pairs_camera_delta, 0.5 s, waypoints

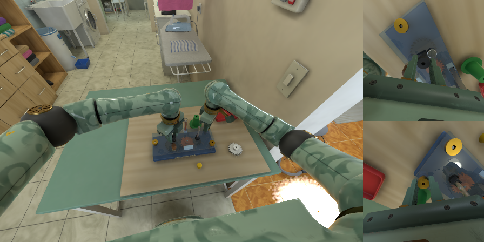R 123 28 642, -1 62 78, -53 66 -53, 24. L -39 69 586, 0 64 77, 59 -63 51, 27. Base. Head -10 51. Camera 601, 0 -63 -78

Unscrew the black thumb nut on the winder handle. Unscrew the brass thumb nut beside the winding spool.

R: position x=+0 y=+1 z=-1 rotation rx=-0.1 ry=+6.2 rz=+7.0 grip=+15 | L: position x=+1 y=-1 z=-1 rotation rx=+0.0 ry=+5.7 rz=+7.7 grip=+15 | base forward=+0 left=+0 turn_left=+0.0 | head pan=-0.1 tilt=+0.0
